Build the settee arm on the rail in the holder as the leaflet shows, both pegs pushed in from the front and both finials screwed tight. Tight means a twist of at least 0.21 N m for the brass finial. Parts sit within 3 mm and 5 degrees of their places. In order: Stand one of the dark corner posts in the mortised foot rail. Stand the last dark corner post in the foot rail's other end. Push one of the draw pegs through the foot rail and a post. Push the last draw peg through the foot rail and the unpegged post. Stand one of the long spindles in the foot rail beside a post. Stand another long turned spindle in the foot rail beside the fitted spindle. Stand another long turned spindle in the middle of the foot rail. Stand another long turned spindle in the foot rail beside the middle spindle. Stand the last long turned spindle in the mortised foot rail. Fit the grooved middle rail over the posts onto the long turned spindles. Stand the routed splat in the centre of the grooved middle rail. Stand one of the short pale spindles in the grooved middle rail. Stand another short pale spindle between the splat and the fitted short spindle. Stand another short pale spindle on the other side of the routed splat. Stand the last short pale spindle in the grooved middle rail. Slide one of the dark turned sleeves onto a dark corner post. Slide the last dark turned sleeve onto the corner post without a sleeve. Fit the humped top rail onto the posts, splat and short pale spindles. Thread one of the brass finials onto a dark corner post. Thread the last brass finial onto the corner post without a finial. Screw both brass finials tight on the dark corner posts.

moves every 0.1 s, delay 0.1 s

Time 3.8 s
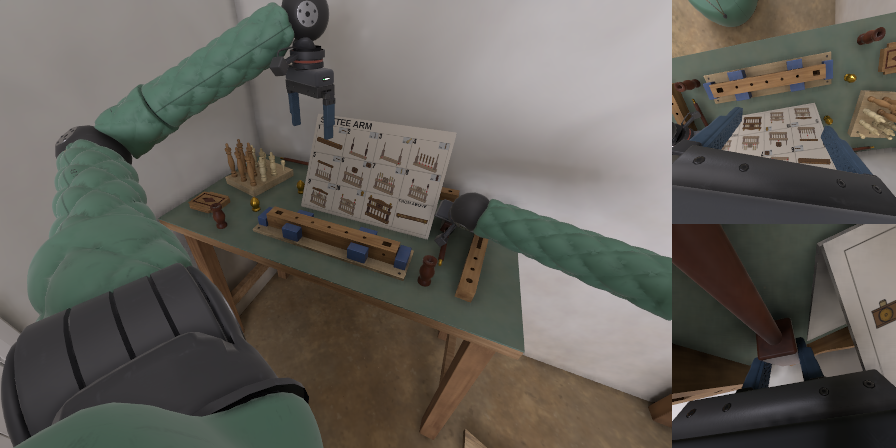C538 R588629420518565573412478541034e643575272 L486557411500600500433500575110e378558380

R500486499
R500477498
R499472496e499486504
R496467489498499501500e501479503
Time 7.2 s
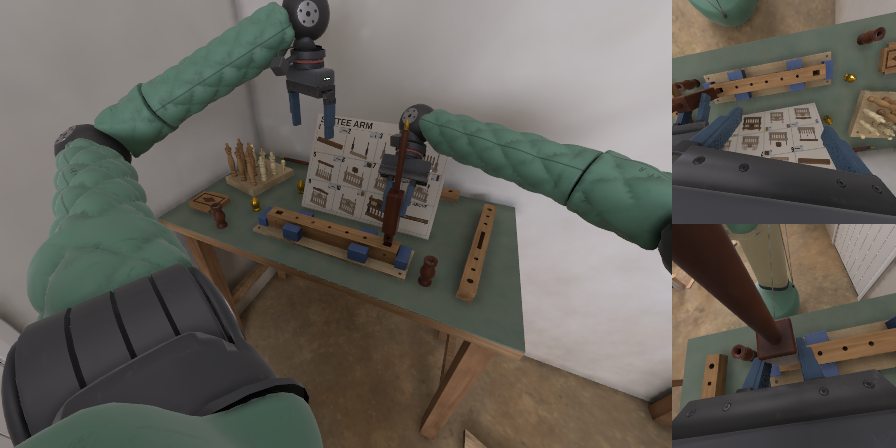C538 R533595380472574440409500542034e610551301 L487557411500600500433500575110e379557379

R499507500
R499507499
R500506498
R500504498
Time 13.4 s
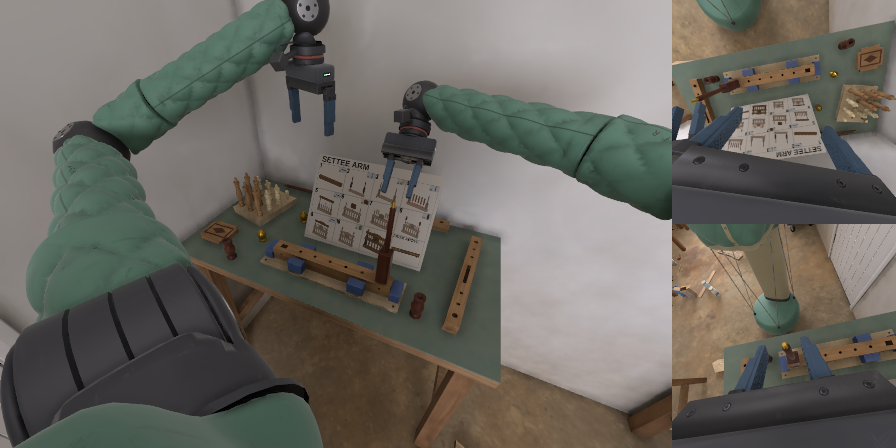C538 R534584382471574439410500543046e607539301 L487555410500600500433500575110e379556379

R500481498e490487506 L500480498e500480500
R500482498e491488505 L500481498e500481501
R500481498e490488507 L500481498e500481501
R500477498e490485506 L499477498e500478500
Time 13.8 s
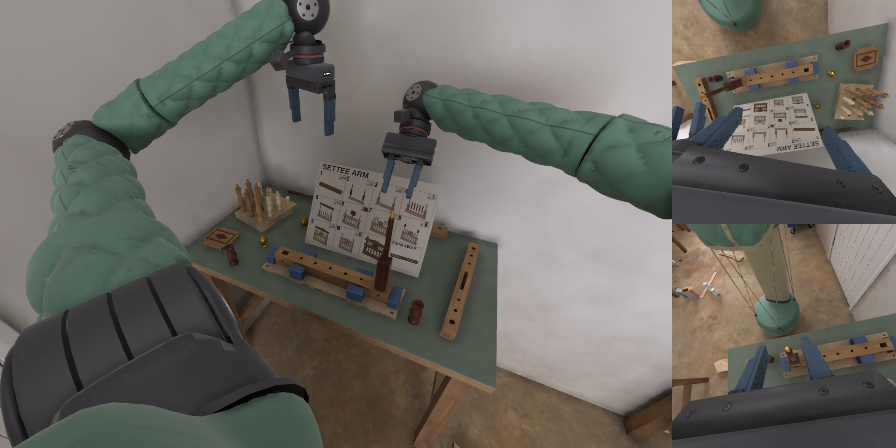C538 R534584382471574439410500543046e607540301 L487555410500600500433500575110e379557379

R499480498e490486506 L499480498e500480500
R499479498e489486507 L500479498e500478501
R500478498e490484506 L500477498e500476501
R500477498e490483506 L500477498e500476500
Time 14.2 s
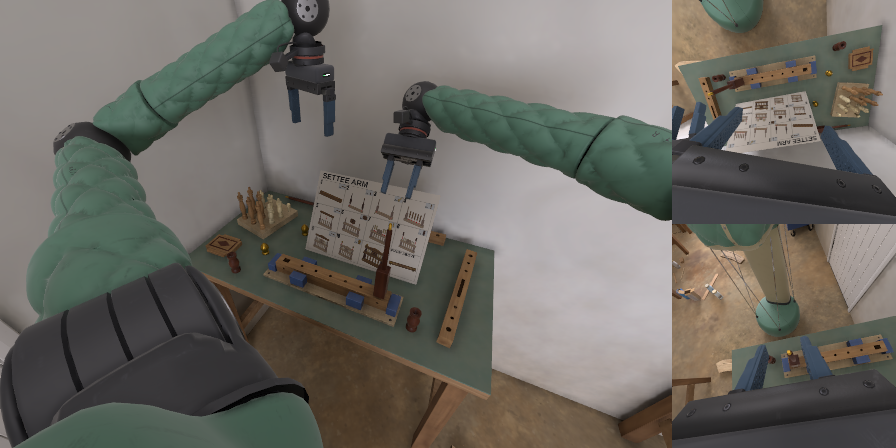C538 R534584382471574439410500543046e607540301 L487555410500600500433500575110e379556379

R500475498e490481505 L500475497e500474501
R500476498e489484507 L500476497e500475501
R500476498e489484506 L500476498e500476500
R500480498e489487507 L500480498e500479501
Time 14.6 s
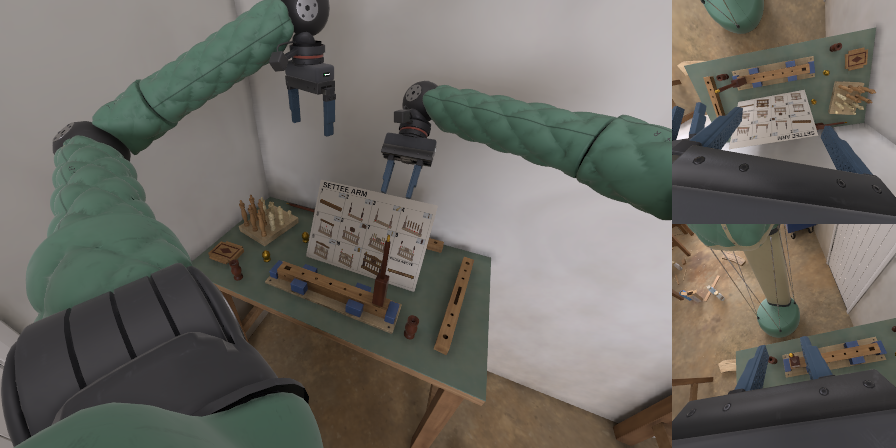C538 R534583382471574439410500543046e607539301 L487555410500600500433500575110e379556379

R500479498e489485507 L500479498e500478501
R500478498e490485506 L500478498e500477501
R500479498e489485507 L500478498e500478501
R500483498e489487507 L500482497e500481500
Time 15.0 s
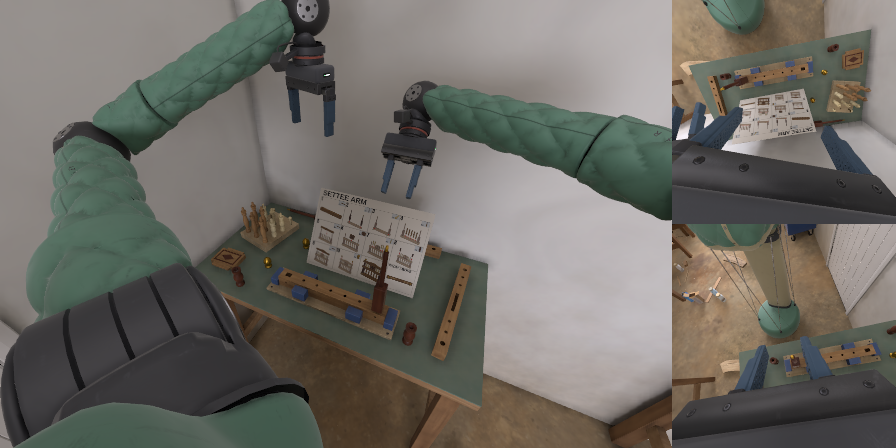C538 R534584382471574439410500543046e607540300 L487556410500600500433500575110e379557378

R500486498e489489507 L500485498e500484500
R500490498 L500491498e500488500
L499494498
hold
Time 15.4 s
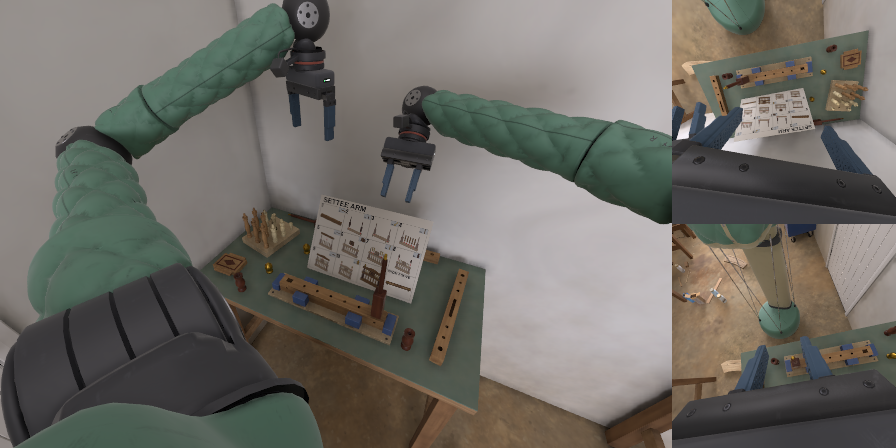C538 R534586382471574439410500543046e607541301 L487558410500600500433500575110e379558378

hold
hold
hold
hold
L500498498 B503498506
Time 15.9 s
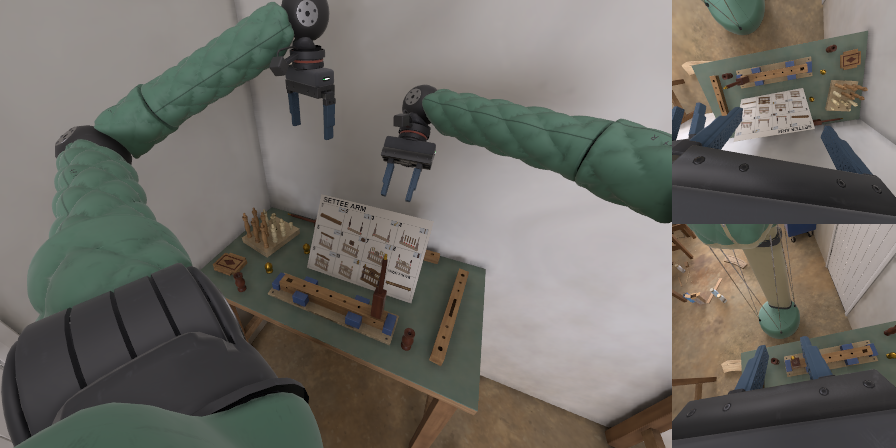C538 R534586382471574439410500543046e607540300 L487557410500600500433500575110e378558378

B508494516
B514490528
R501499498 B520486539
B525482550
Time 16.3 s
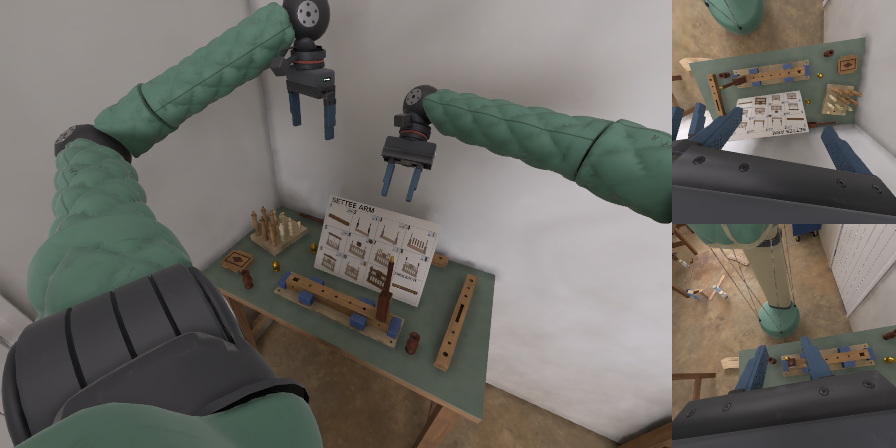C538 R535586382471574439410500543046e608540299 L487557410500600500433500575110e381557380

B529479557
B533477564
B535476568
B535477568
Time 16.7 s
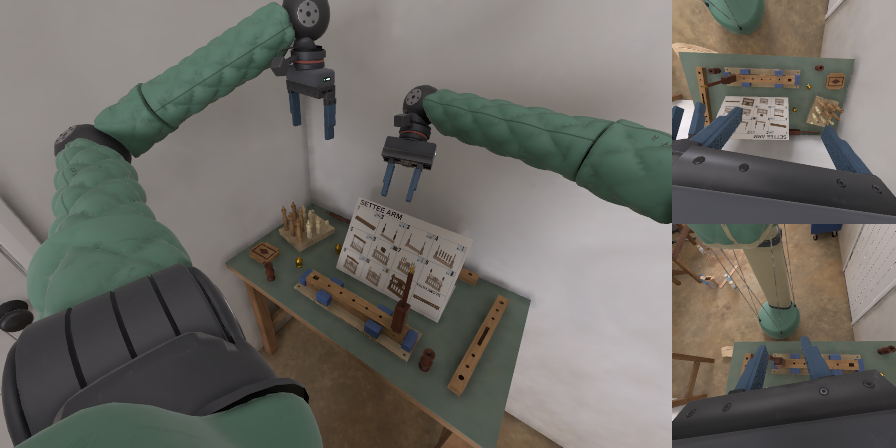C538 R534586382471574439410500543046e607540298 L487557410500600500433500575110e380557381

L499498498 B535477568
B533478564
B528480556
B524483548
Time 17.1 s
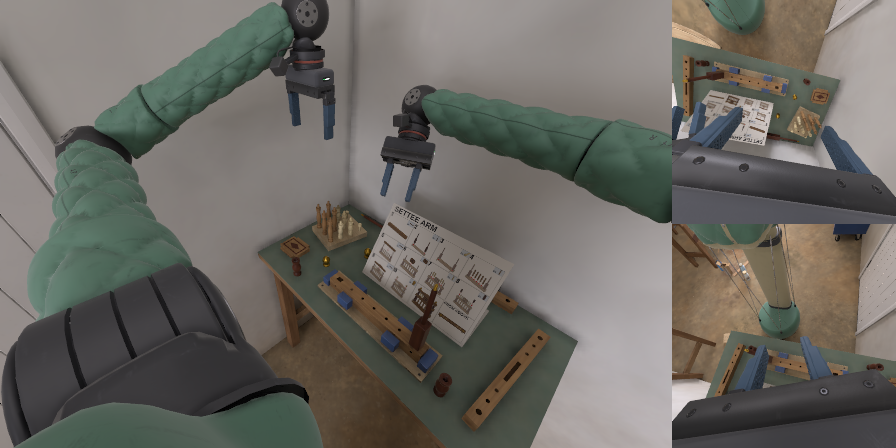C538 R534586382471574439410500543046e606540298 L486558410500600500433500575110e380558380

B519486538
B513490526
B506495513
hold
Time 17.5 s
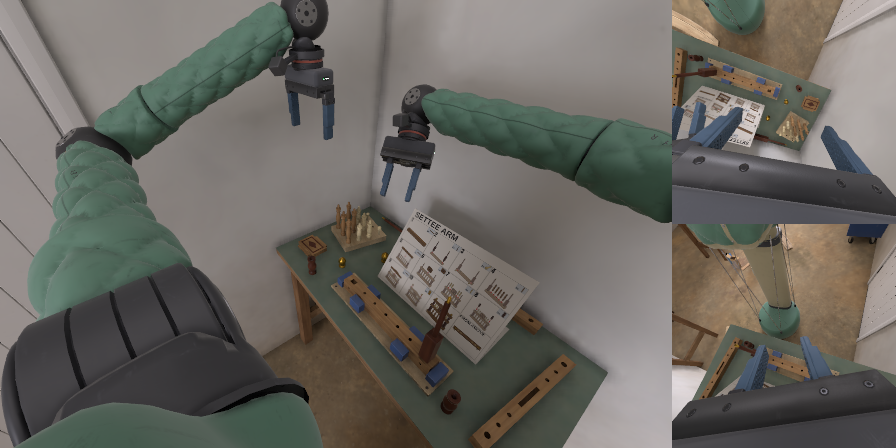C538 R534586382471574439410500543046e606540300 L486557410500600500433500575110e378558379

hold
hold
hold
hold
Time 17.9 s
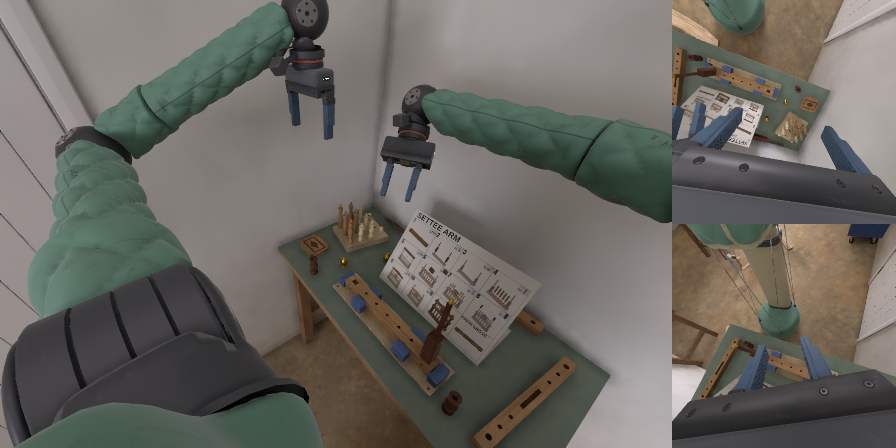C538 R534586382471574439410500543046e607540301 L487557410500600500433500575110e379558378

R506502491 L505505502500500499460
R512507484 L510514507499499497460
R522514475 L518525514497498491460
R529519468e529513484 L526532519496497484460
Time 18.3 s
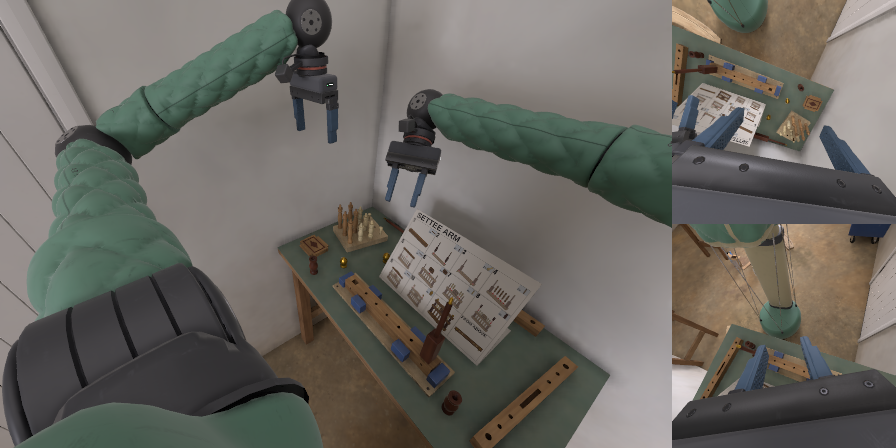C538 R537588378471574439410500543046e611541298 L490562413503600499433503574095e379558378

R533522464e534512478 L532537520492495473468
R532522463e532512478 L534535520490493465500
R531522463e531514477 L534534520488491463500
R532521463e530514476 L535532520488490466500
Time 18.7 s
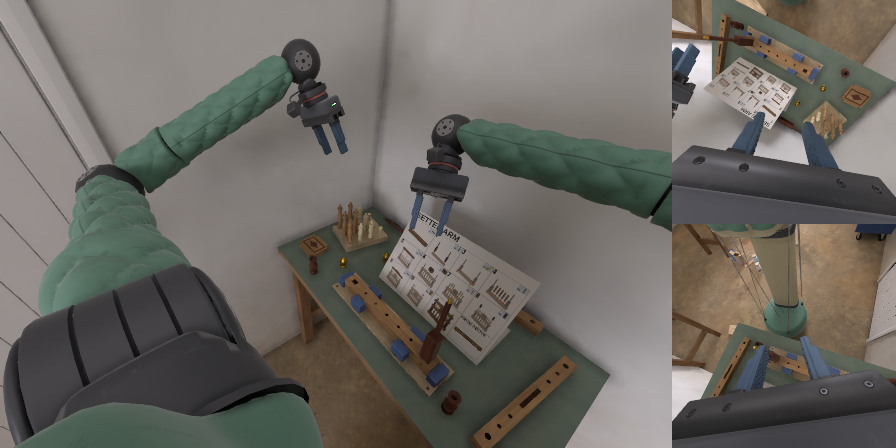C538 R550598363471574440410500543046e627545288 L503577422542590488436539566052e378578376

R534522463e530515473 L534534520490488481500
R534522463e527514474 L532534520491487496500
R531519466 L528530517492488504500e510473517
R528517469 L524528515493489505500e512474517
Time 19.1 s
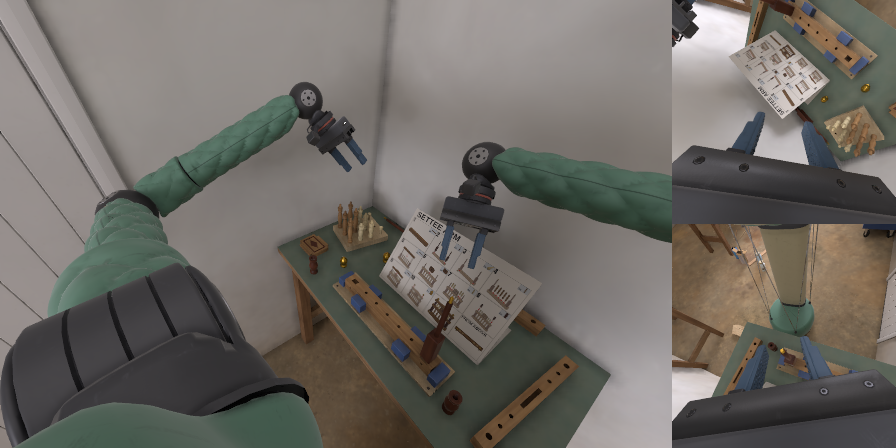C538 R566608347471574440410500543046e645549271 L518593432562577485435561545052e382590376

R524516472 L520526515494490504500e515479517
R520515475 L517524514495491504500e522503515
R519513477 L516522514495491504500e530525513
R522515475 L519524514494491504500
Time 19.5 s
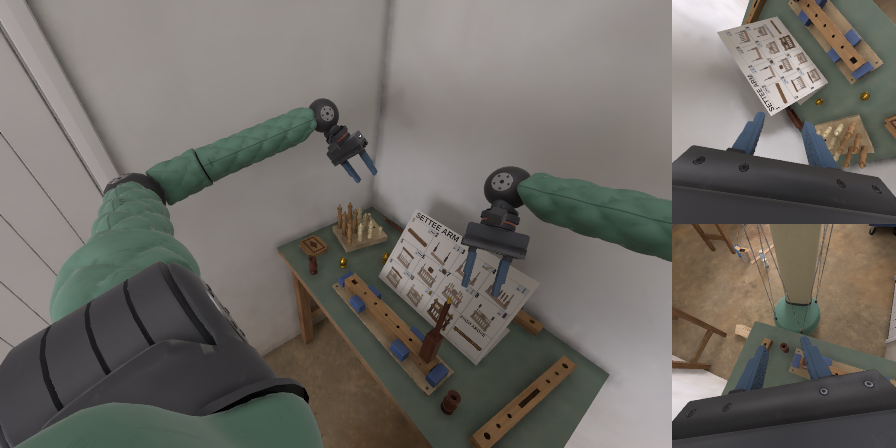C538 R574615338471574440410500543046e651552264 L525604438559580486427560532052e385585381

R528518469 L524529516493489505500
R532521464 L529533518492488506500
R533522463 L531534518491487506500
R533522463e516512470 L530534519491487506500
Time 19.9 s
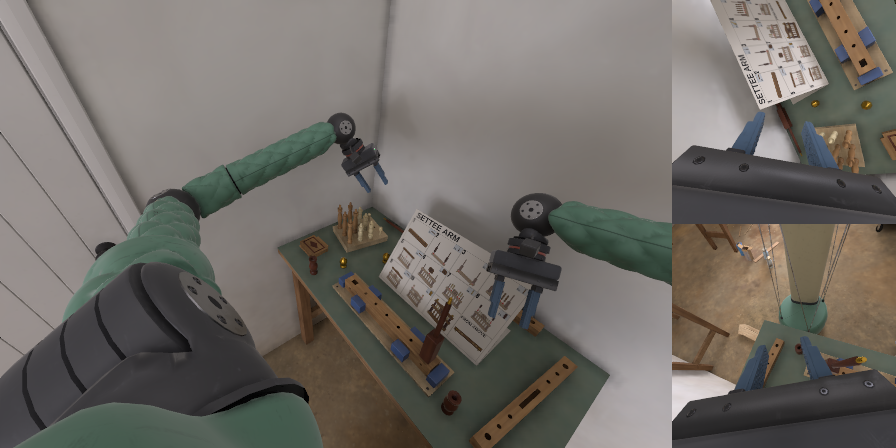C538 R586624325471574440410500543046e660556250 L536617446555582485419557513052e400598385

R533522463e516509468 L529536520491487506500
R532521463e514510469 L528535520492487506500
R532523462e514512466 L529538520492487506500
R533520464 L529533520492487506500
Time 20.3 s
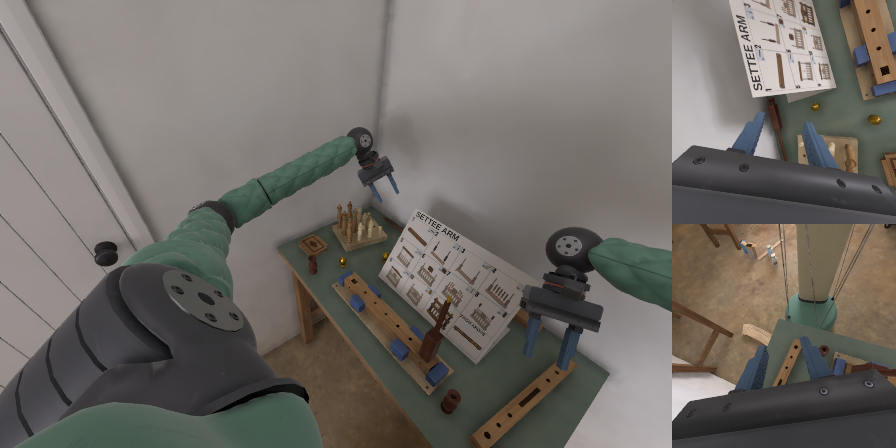C538 R599633310471574439410500543046e667559234 L548633455550585484414549490052e418609389

R533523463 L529536519491487506500
R533523463 L529537520491487507500
R530520466e507508473 L528538519491487507500
R525516472 L525539516492487506500
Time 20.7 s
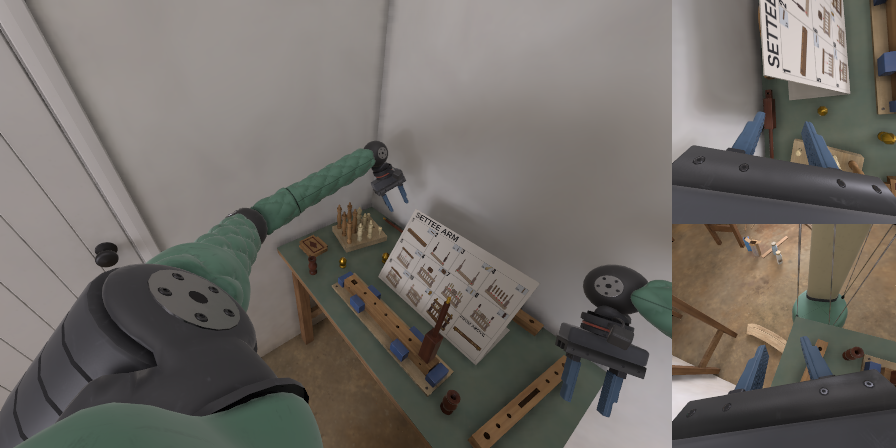C538 R613644295471574440410500543046e673564217 L561649464545587480413538468052e437616392

R517511480 L522543515492487506500
R509506488 L519545513493488505500
R504502494 L517547510494490504500
L515548509496493503500
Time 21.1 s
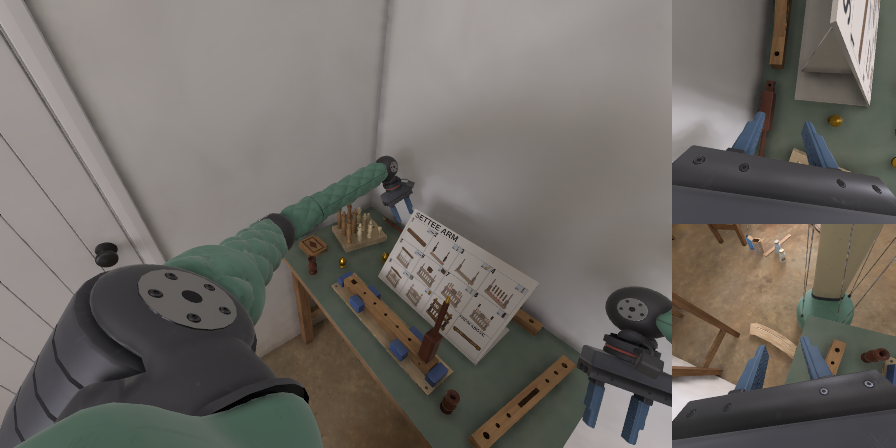C538 R619648288471574439410500543046e674565209 L570668471542588477418526449052e456620392

L515547508
L515541508500499501500
L517528510
L518517511
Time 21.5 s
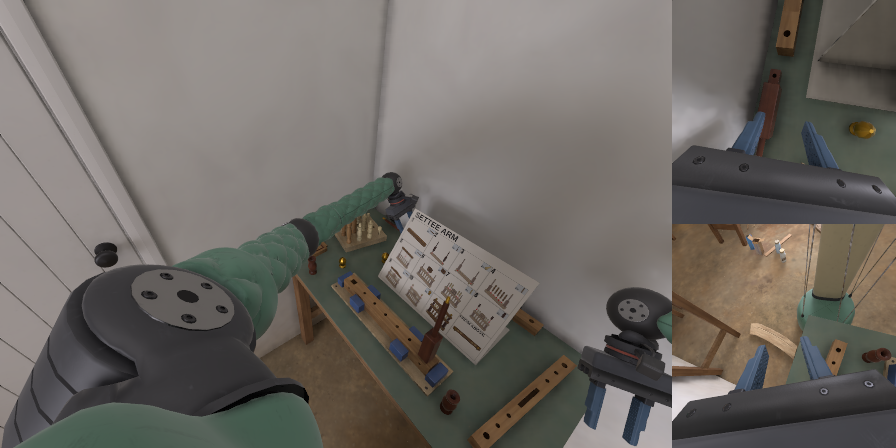C538 R619648288471574439410500543046e674565208 L577686475541588476419522445052e472623390

L515508510
L510504506
L504501501
hold
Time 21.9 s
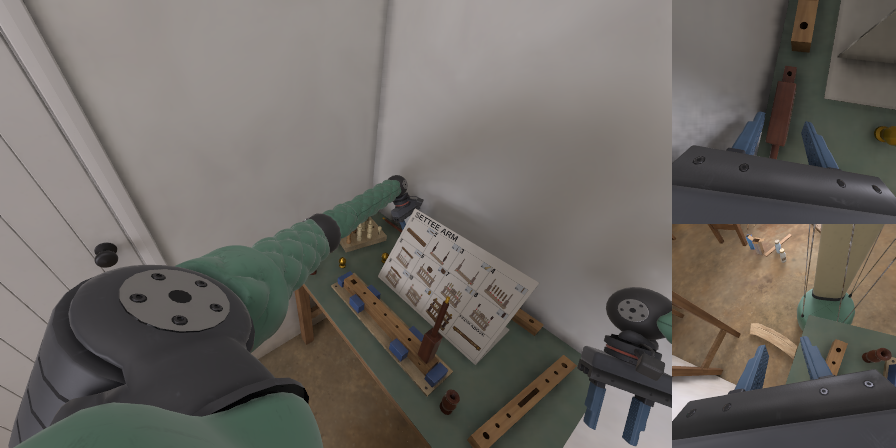C538 R619648288471574439410500543046e674565208 L583691479541588476419522445052e486619390

hold
hold
R500499498
hold
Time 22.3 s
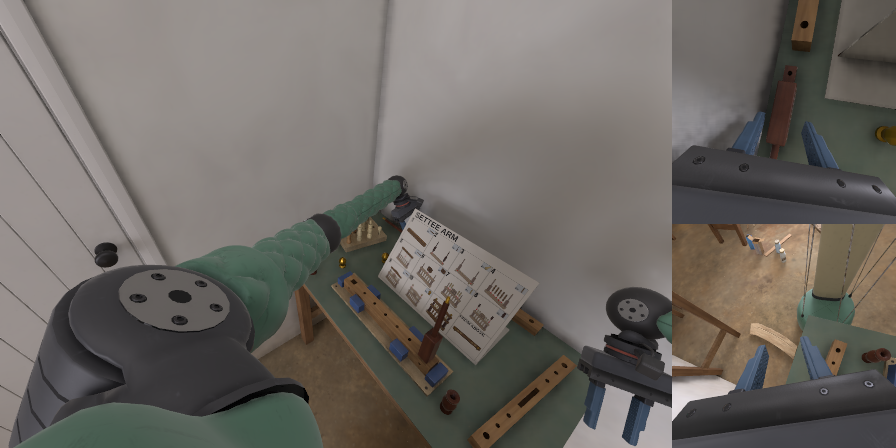C538 R619648288471574439410500543046e674565208 L583691479541588477419522445052e487619389

R500500499
hold
hold
L502506498500499500500
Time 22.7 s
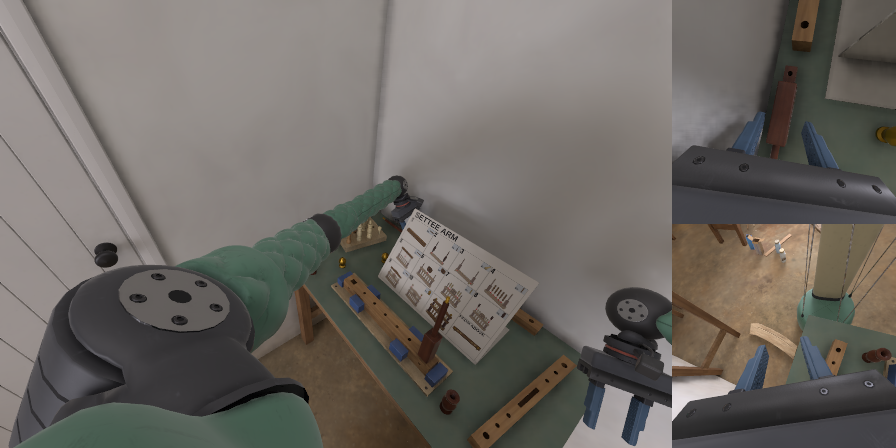C538 R619648288471574439410500543046e674565208 L583691479541588477419522445052e487619389

L506515497
L511522492
L512524490501499500500
L510519490
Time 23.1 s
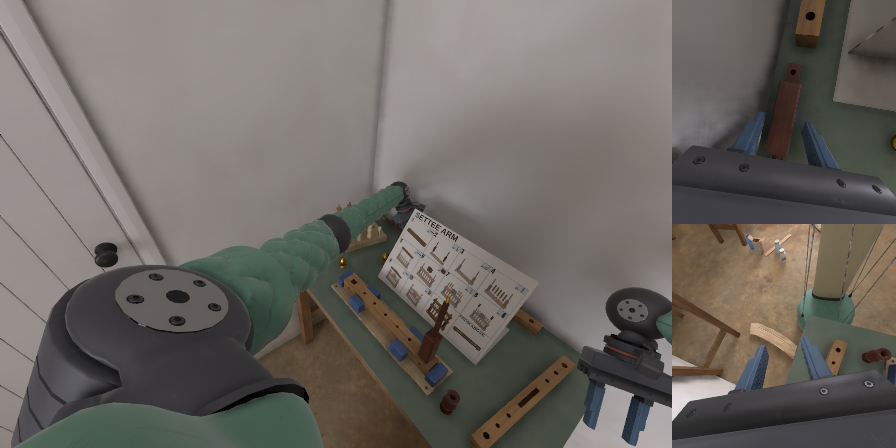C538 R619648288471574439410500543046e674565208 L587699478541588476420522445052e494619388

L504512491500500500500
L497504490498500502500
L492501488496500505500
L490496488496500506500
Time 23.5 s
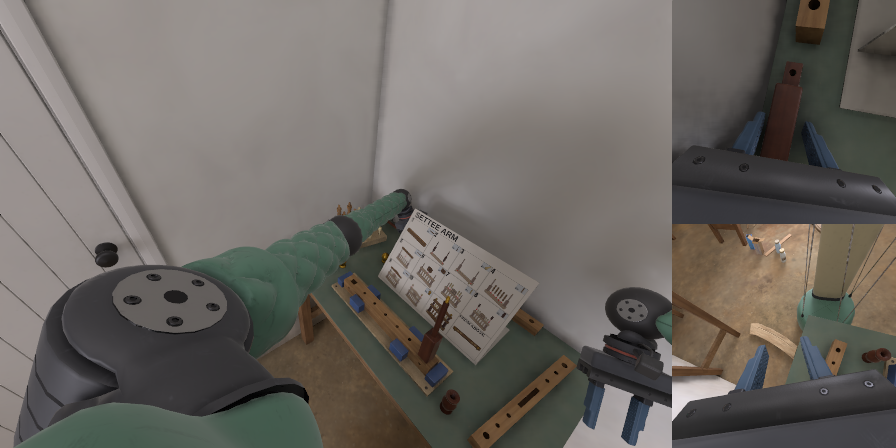C538 R619648288471574439410500543046e674565209 L588705476539589475420520444052e501618386

L489496487497500506500
L491497489498500504500
hold
hold
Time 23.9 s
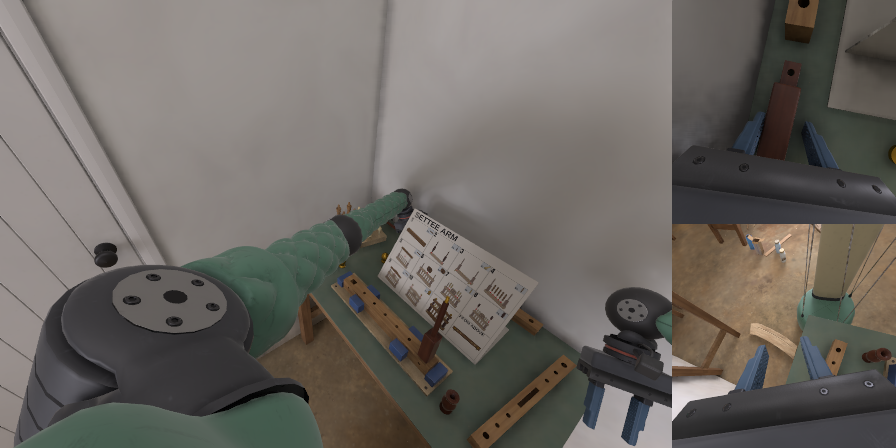C538 R619648288471574439410500543046e674565208 L586705474533590471419512443052e501617386

L497496494500500500460
L497495494500500500460
L497495494500500500460
L497496494500500500460
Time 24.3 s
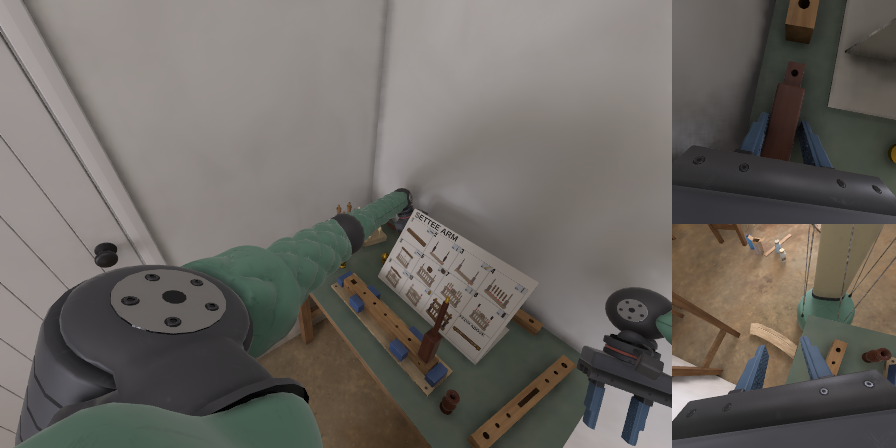C538 R619648288471574439410500543046e674565208 L586705474533590471418512443034e502617386

L498496493500500500490
L497496493501500500490
L497496494501500499490
hold
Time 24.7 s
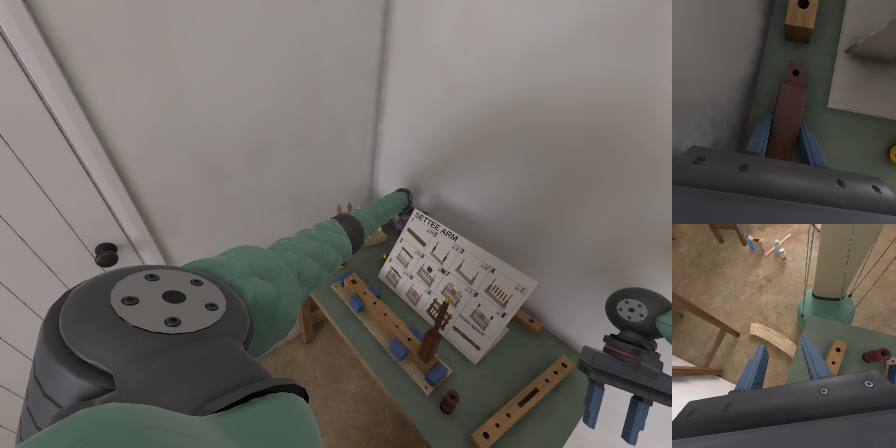C538 R618649288471574439410500543046e674565209 L585705474533590471418512443034e501617386

hold
hold
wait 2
L501488494e514487500
L496485495501499500500
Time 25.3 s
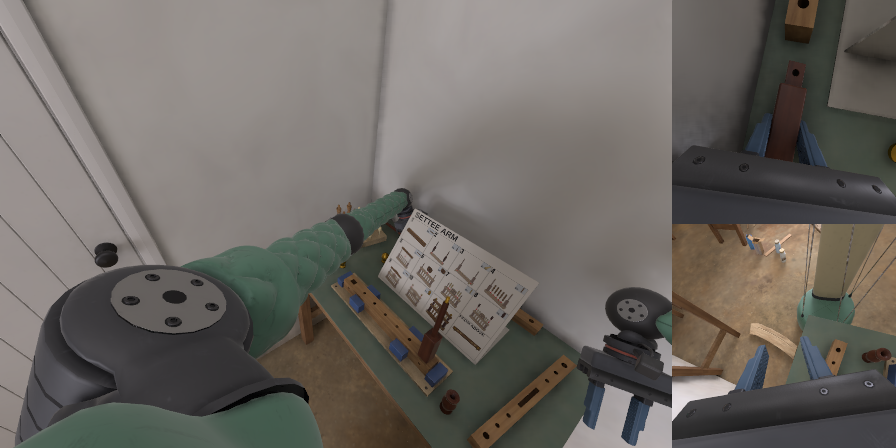C538 R619648288471574439410500543046e674565208 L586705474533590471418512444034e502617386

L491478496
L490471495
L494461495500500499500
L496455496501501499500
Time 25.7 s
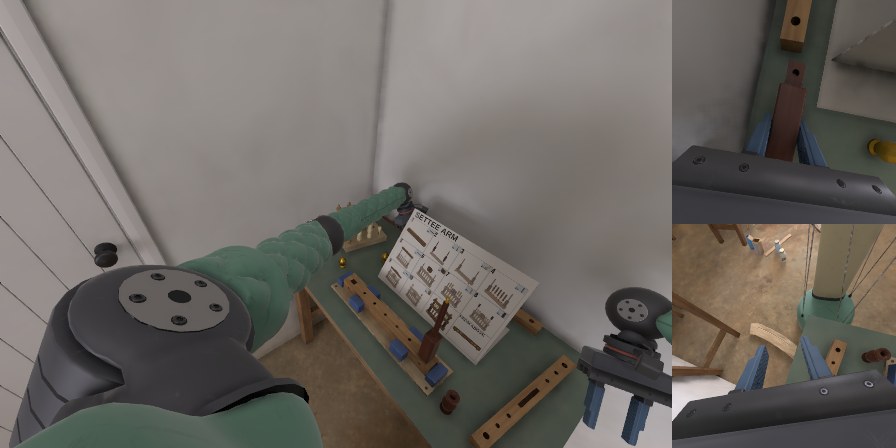C538 R619648288471574439410500543046e674565208 L584694472533590473419513443034e486620389

L498448496502502497500
L499443497504504496500e488487509
L498441498507506494500
L499442499509508493500
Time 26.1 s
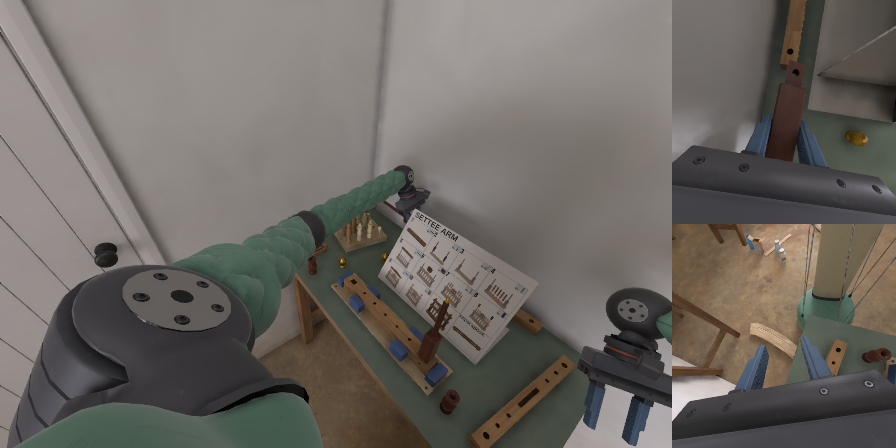C538 R619648288471574439410500543046e674565208 L583675472536590475417519447034e476618392

L499442499511509492500
L499442498512510491500
L499441498513511491500
L499442498513510492500e490486507
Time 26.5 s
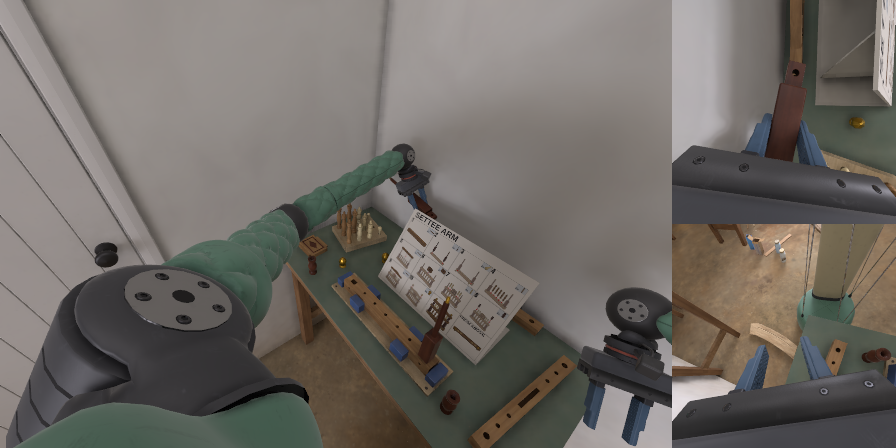C538 R619648288471574439410500543046e674565208 L583651472544589485414536464034e465615395

L496442495515511492500e484486506
L489446490517511492500
L479457481518512492500
L470467472518512493500
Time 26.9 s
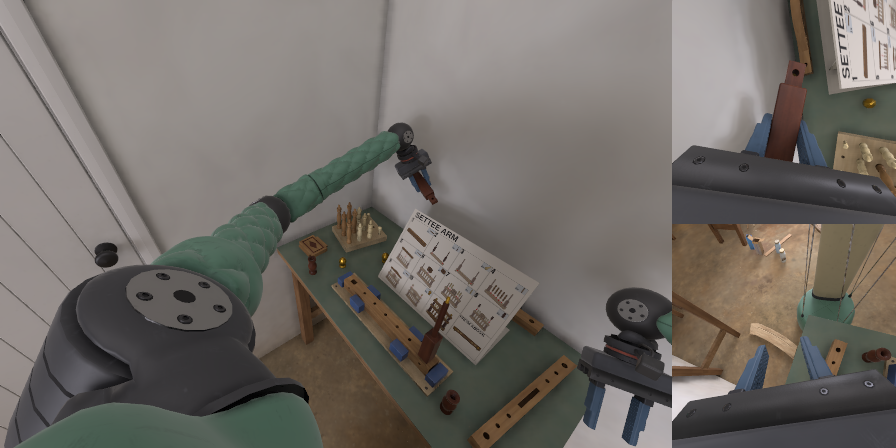C538 R619649288471574439410500543046e674565208 L580629469552585498415552488034e453610397

L463481466517511494500
L460491464517510494500
L460497463516510495500
L459498462516509496500e438482485
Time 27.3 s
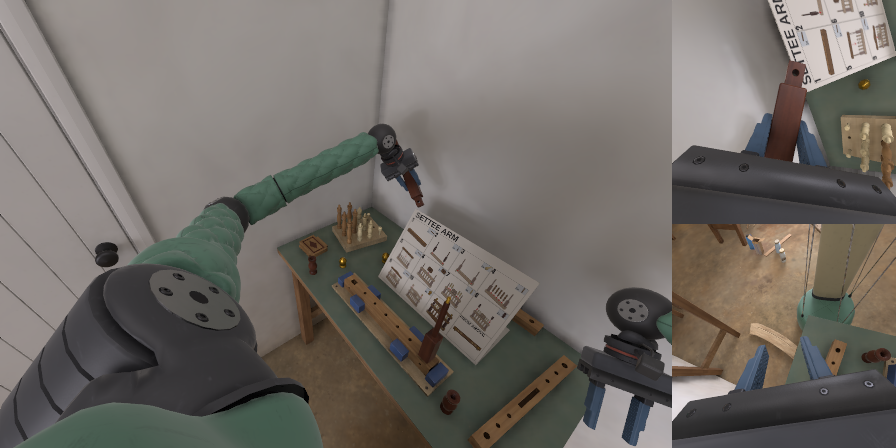C538 R619648288471574439410500543046e675565208 L565622456560579511420559515034e426608393

L460498464515508497500
L460498464516508497500
L463498466515507498500
L466498469514506498500
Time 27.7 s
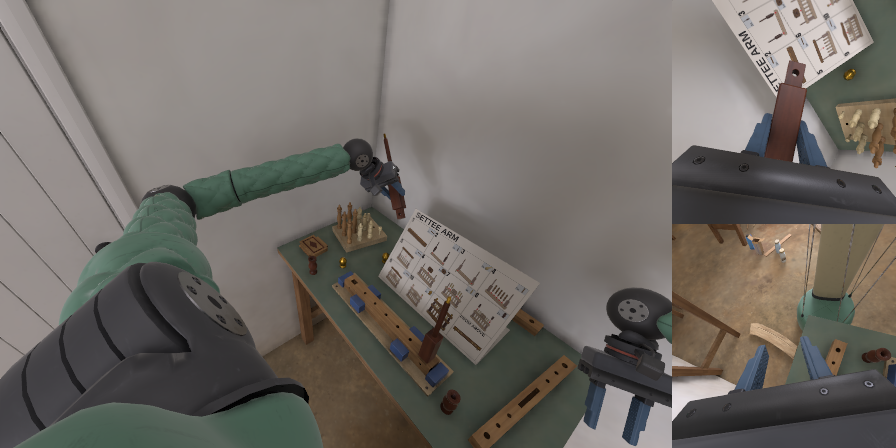C538 R620648288471574439410500543046e675565208 L547621439566572522427555540034e392590384

L468498472512506499500
L471498475511505499500
L475497477511504500500
L475498477511504500500e491434494
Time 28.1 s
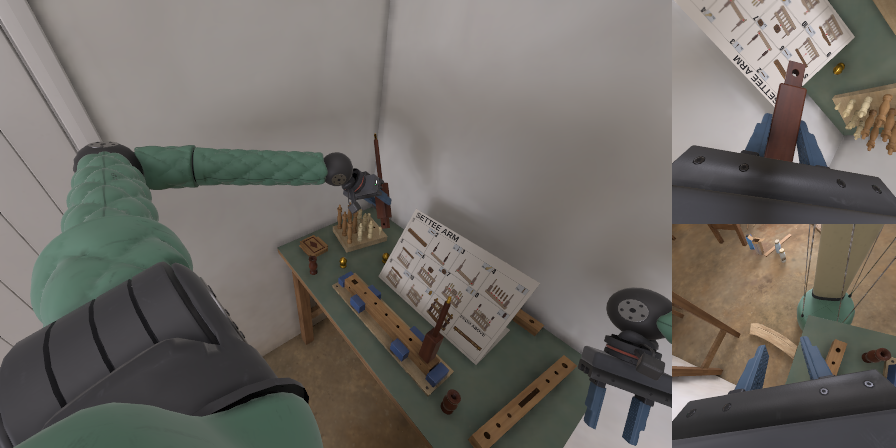C538 R620648289471574439410500543046e675565209 L537621430569567528431549553034e380566381

L475500477511504500500e491449491
L474502476512504499500
L473506475514505500500
L476514479515505500500
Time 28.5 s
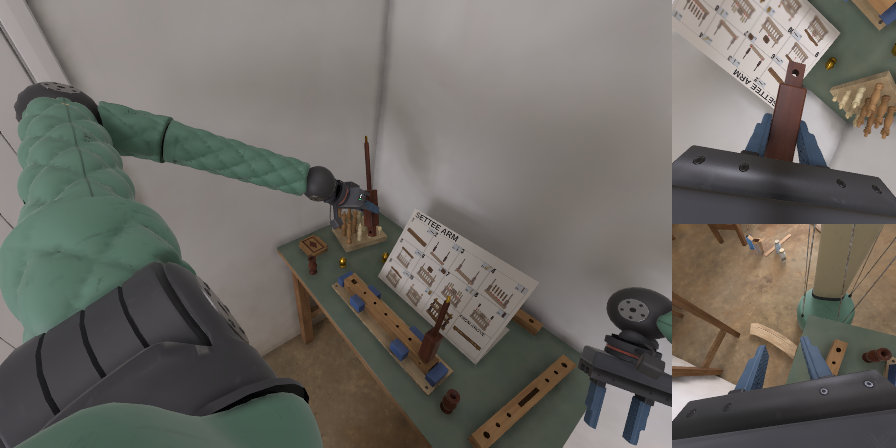C538 R620648289471574439410500543046e675565209 L526622421571561535434539564034e375538376

L481522484516505501500
L485529487516504501500
L490538491517504501500
L496547495518504502500
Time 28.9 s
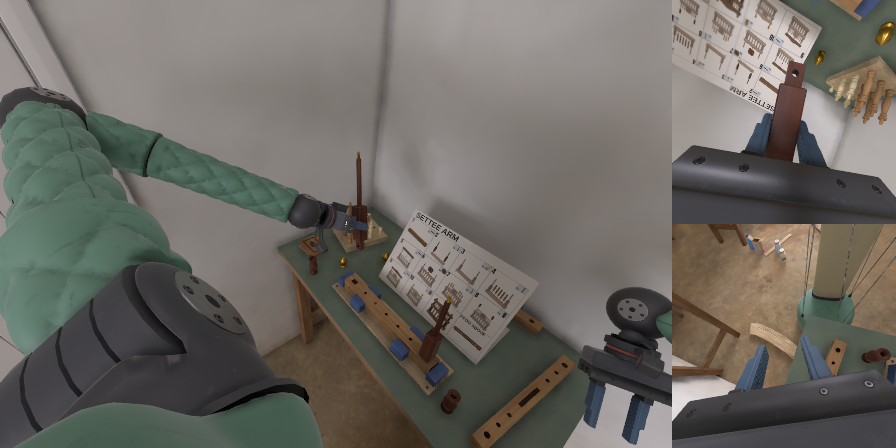C538 R620648289471574439410500543046e675565209 L519635415573551544439520577034e371542373

R501499498 L499553497517504502500
L499552499513502502500
L499550499509501501500
L499546498507501501500
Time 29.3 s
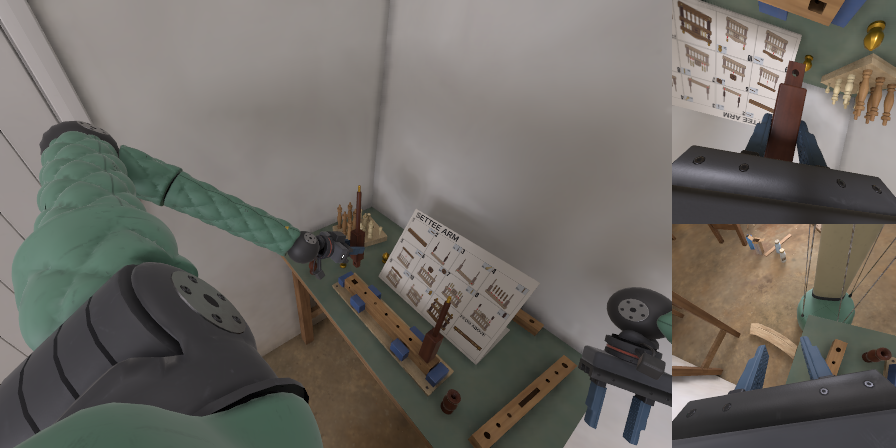C538 R620648289471574439410500543046e675565209 L519655415574544550442504581034e374555377

L499536498
L499527498502500500500
L499515499
L499508499
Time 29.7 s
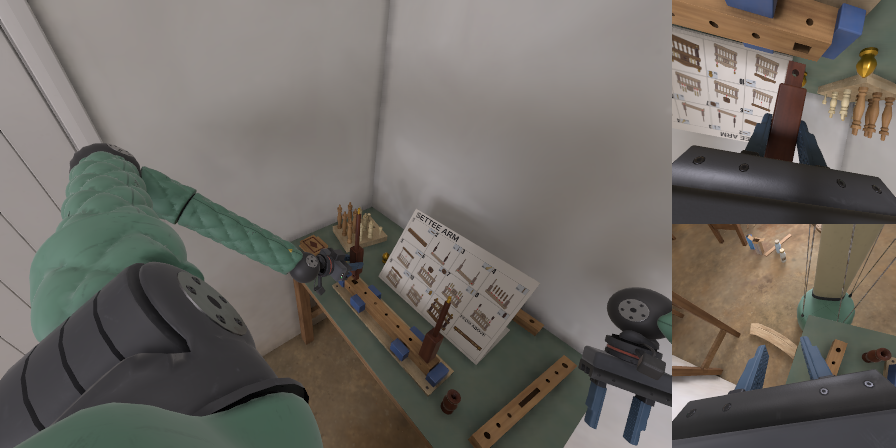C538 R620648288471574439410500543046e675565209 L519670415574542552443500582034e379567380

L500502499
L500501498
hold
hold
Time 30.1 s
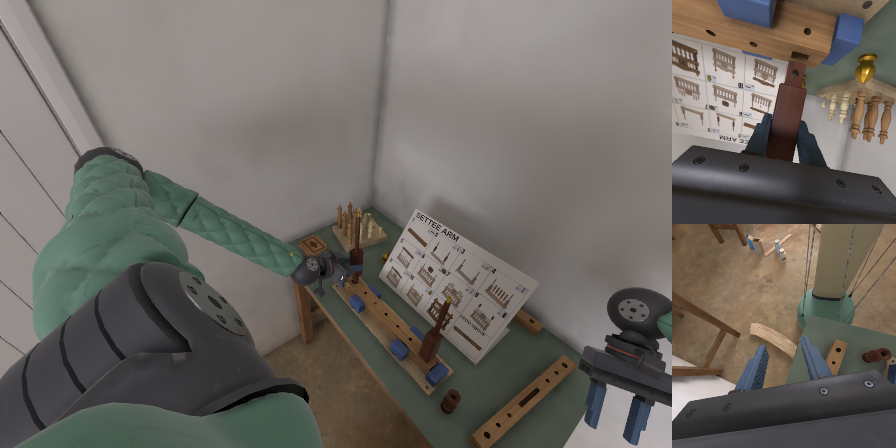C538 R620648289471574439410500543046e675565209 L519672415574542552443500582034e379569380

L500499499
hold
hold
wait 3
L499496498
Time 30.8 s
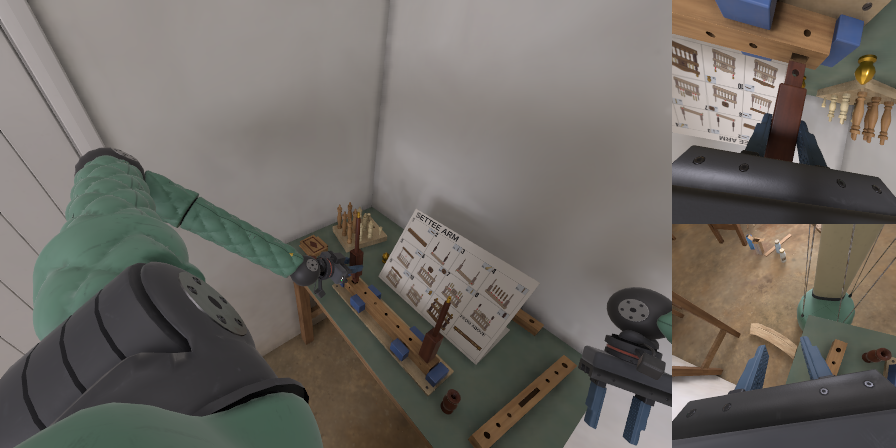C538 R620648289471574439410500543046e675565209 L519672415574542552443500582034e379569380

hold
L499497498
hold
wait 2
L499502498
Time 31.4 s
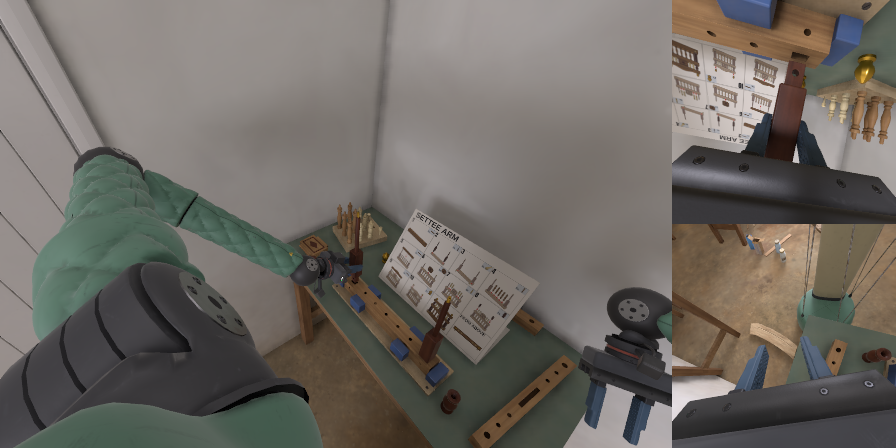C538 R620648289471574439410500543046e675565209 L518672415574542552443500582034e379569380

L499506499
L499508499
L500507499
L500504499
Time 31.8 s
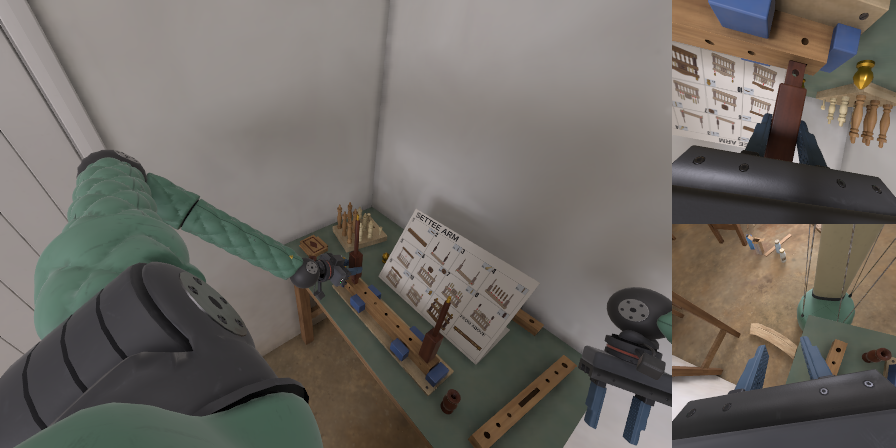C538 R620648289471574439410500543046e675565209 L518675415574542552443500582034e380571380

hold
L500498498
hold
L500499498
L500505498
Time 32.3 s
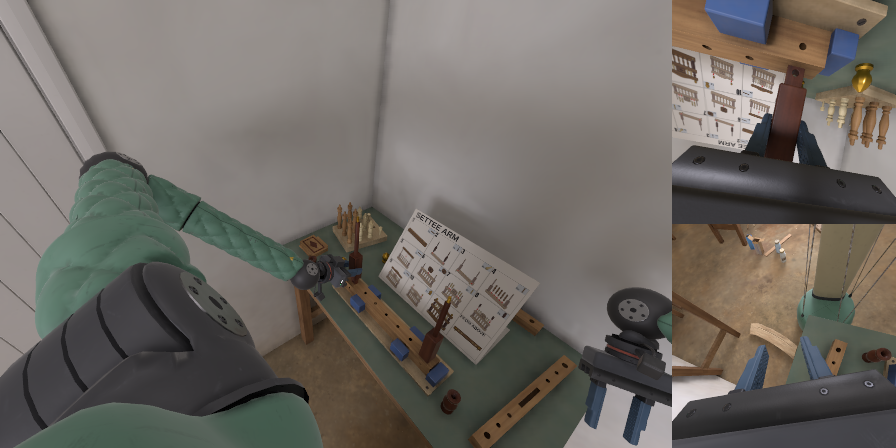C538 R620648288471574439410500543046e675565209 L518676415574542552443499582034e380572380

L500512498
L500515498
L500514498
L500508498
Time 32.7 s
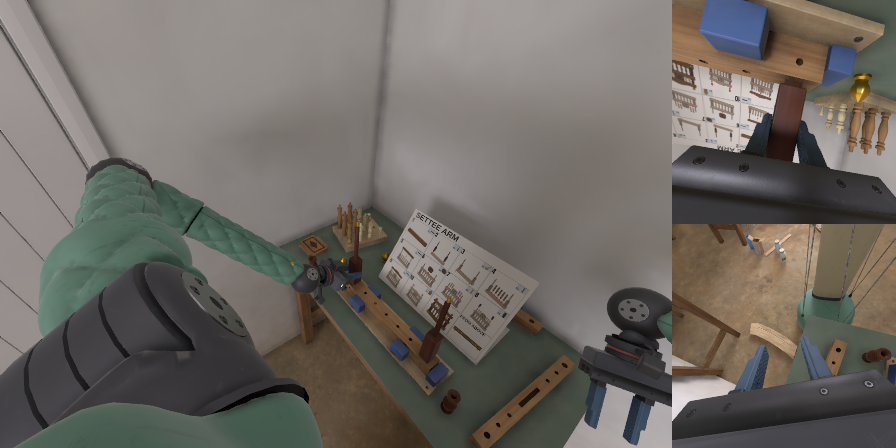C538 R620648289471574439410500543046e675565209 L518682415574542552443499582034e381575381

hold
hold
L499500498499500501512
hold
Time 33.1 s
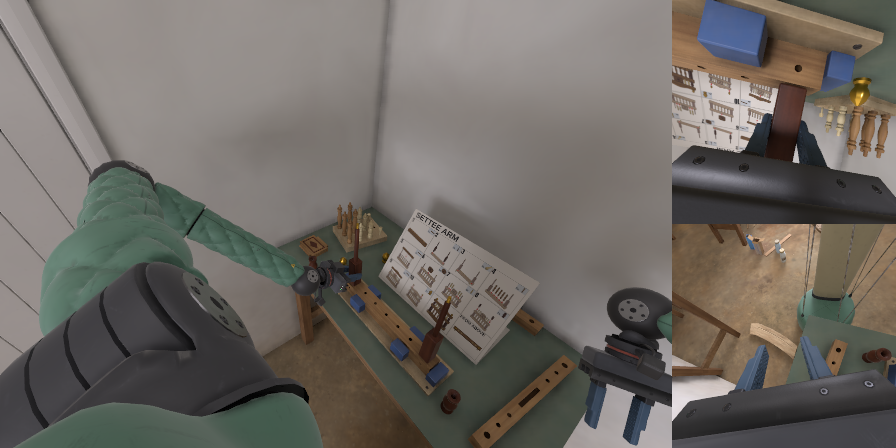C538 R620648289471574439410500543046e675565209 L518683415574542552443499582034e382577381

hold
hold
L497497497
L491493493
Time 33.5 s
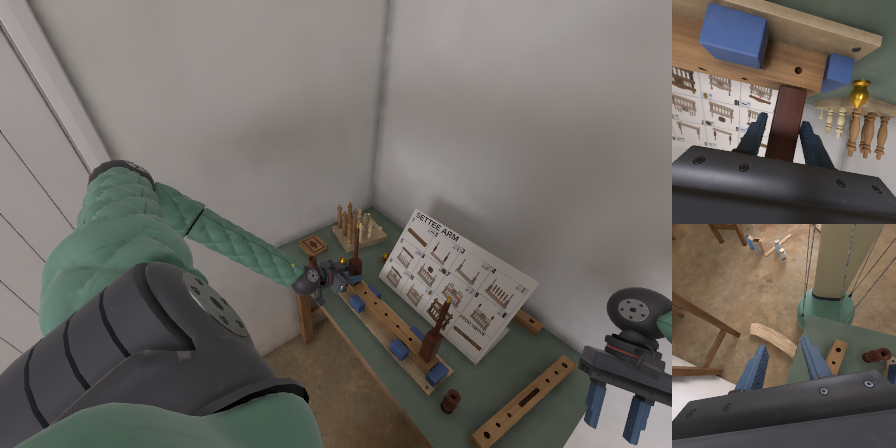C538 R620648289471574439410500543046e675565209 L518683415574543552443500582046e382577381

L484489488
L478485483
L473480482
L467473483
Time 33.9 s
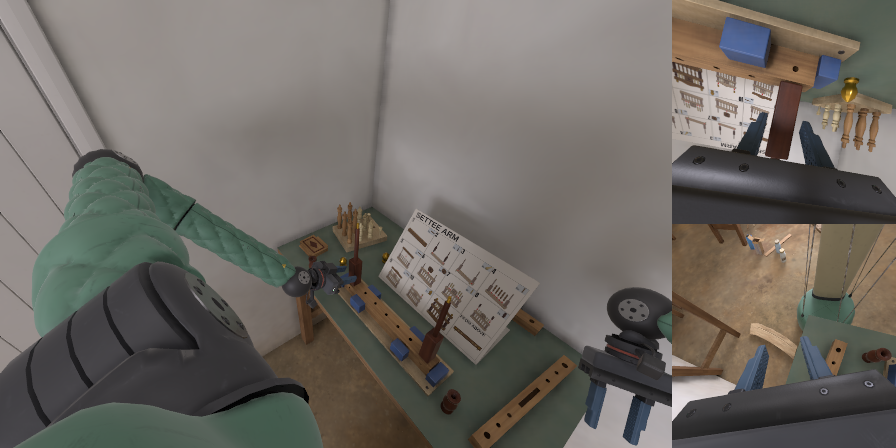C538 R620648289471574439410500543046e675565209 L511679410574543552443500582046e379570379

L464467485501499501500
L462464487500498503500
L466464497499495508486
L475466513499490514500e497455493
